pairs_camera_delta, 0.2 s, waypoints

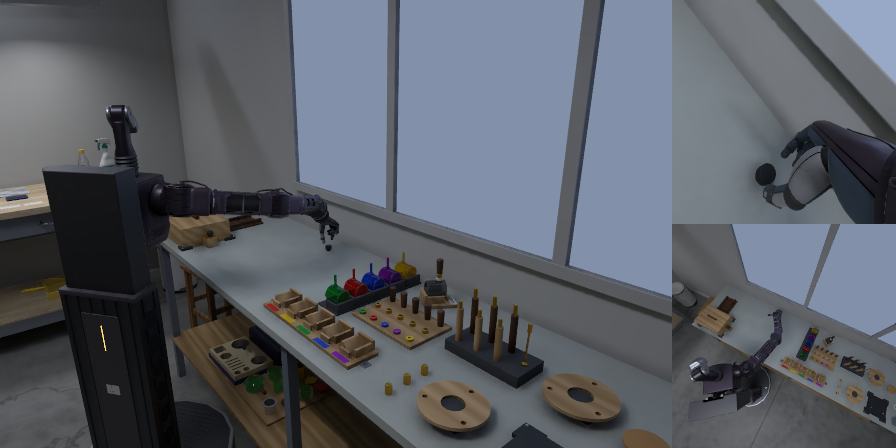R -33 63 2006, 2 95 31, 62 -25 74, 24, tips 13 14 104, 13 65 105, 5 36 62, -8 34 55, -18 33 50. Base. Camera 732, -2 -95 -31

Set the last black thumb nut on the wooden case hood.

position x=+2 y=+16 z=+8 grip=+1 thumb thumb_x=+0 thumb_y=-1 thumb_z=+0 index index_x=+0 index_y=+0 index_z=+0 middle middle_x=+0 middle_y=+0 middle_z=+0 ring ring_x=+0 ring_y=+0 ring_z=+0 little little_x=+0 little_y=+0 little_z=-1 | base forward=+0 left=+0 turn_left=+0.0
